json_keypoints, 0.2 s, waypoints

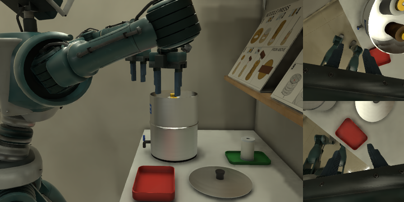R 377 -221 315, 0 0 -100, 35 -94 0, 63. L 431 69 325, -1 1 -100, 25 -97 -1, 46. Base. Camera -77 -875 448, 51 84 -20, 85 -52 -2
{"right": {"points": [377.5, -221.9, 435.2, 363.0, -182.6, 315.3, 391.8, -260.2, 315.0]}, "left": {"points": [431.9, 68.4, 444.8, 438.9, 37.4, 324.5, 422.5, 100.9, 325.1]}, "base": [0.0, 0.0, 0.000]}

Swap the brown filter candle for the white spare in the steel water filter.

{"right": {"points": [377.6, -222.0, 435.2, 363.0, -182.7, 315.4, 391.8, -260.2, 315.0]}, "left": {"points": [470.8, 35.0, 439.8, 478.4, 4.2, 319.6, 461.8, 67.0, 320.0]}, "base": [0.2, 0.2, 0.000]}
